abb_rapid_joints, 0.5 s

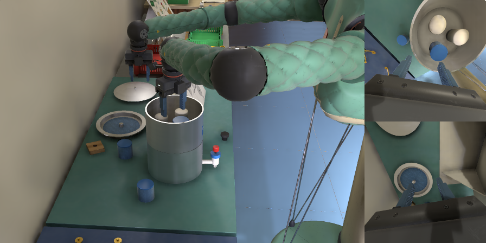R joints 64 45 -68 92 -108 93 129, 842 -288 202, 0 0 -100, -100 -8 0, 57. L joints 104 44 -113 119 92 -73 -154, 664 139 300, 1 -1 -100, -74 -68 0, 67. Torso joints 733. Base. Camera 551 1469 1058, 5 -85 -52, -100 -6 0
T_ROB_R: MoveAbsJ [64.0,45.1,-67.6,92.3,-108.4,93.2,128.5], vmax, fine, tool0;
T_ROB_R: g_MoveTo 56.5;
T_ROB_L: MoveAbsJ [104.3,43.6,-112.8,119.2,92.2,-73.2,-154.2], vmax, fine, tool0;
T_ROB_L: g_MoveTo 67.4;
Set_torso [732.6];
Set_base [0.0,0.0,0.0];

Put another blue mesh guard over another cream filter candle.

T_ROB_R: MoveAbsJ [64.0,45.1,-67.6,92.1,-108.4,93.2,128.4], vmax, fine, tool0;
T_ROB_L: MoveAbsJ [101.4,48.9,-115.3,111.0,90.7,-71.4,-160.2], vmax, fine, tool0;
T_ROB_L: g_MoveTo 72.4;
